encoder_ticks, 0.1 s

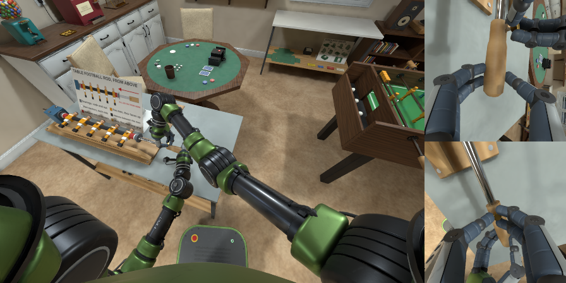R joints -43 53 50 36 -110 83, 523 259 903, 6 -4 -100, 86 -50 7, 1, tips 0 -10 145, 12 9 147, -12 7 146. L joints -23 -25 124 -74 -30 -127, 500 187 870, 75 28 -60, 66 -18 73, 26, tips 0 21 145, 12 -21 146, -12 -22 146. Torso joints 548. Base. Camera 105 6 1543, 57 4 -82, 6 -100 0
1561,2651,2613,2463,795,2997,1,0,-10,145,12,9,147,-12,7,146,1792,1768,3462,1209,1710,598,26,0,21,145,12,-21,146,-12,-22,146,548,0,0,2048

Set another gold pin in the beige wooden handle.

1560,2652,2614,2463,795,2998,11,0,-17,145,12,15,146,-12,15,146,1794,1768,3463,1210,1712,597,11,0,6,140,12,-11,143,-12,-11,142,548,0,0,2048
